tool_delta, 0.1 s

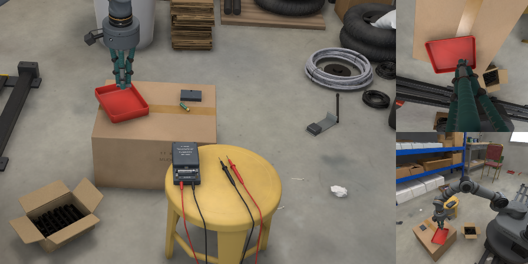R -169 936 1403, 0 100 4, 89 2 -45, 17. Base. Camera 1243, 3 62 78, 100 -5 0

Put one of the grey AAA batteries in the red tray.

R507491541498499500492 B500500500
